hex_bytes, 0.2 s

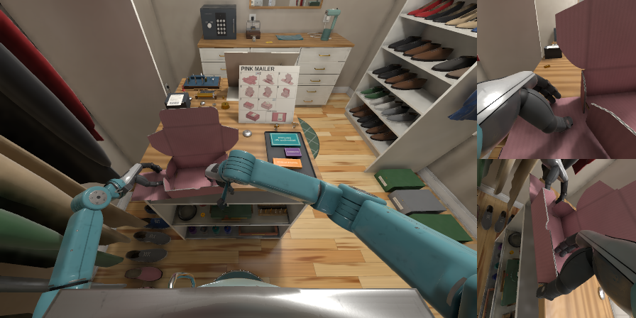R -62 499 298, 14 98 11, -79 5 62, 80, tips 15 -1 124, 21 94 126, 5 94 125. L -321 534 358, 57 76 33, 34 15 -93, 45, tips 18 -17 124, 21 -78 126, 4 -77 125. Base. Head 0 50. Camera 553, 0 76 64, 100 0 0

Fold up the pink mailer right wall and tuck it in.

7A77EA81D7A17ED6442D980080080080080080080080080080080080080080080080F7F08057FF800800800800800800800800800800800
